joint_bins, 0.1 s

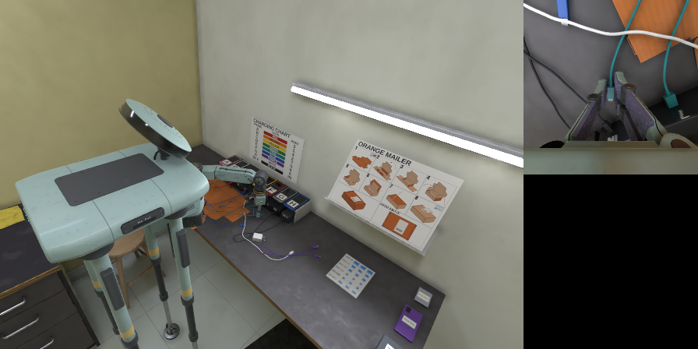R joints -59 86 87 118 -88 -95 -27, 659 -2 787, 0 0 -100, 53 85 0, 11. Torso joints 609. Base. Camera -204 -777 1808, 63 56 -55, 70 -71 8

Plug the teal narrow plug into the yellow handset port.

128 132 119 127 120 122 127 0 128 128 128 128
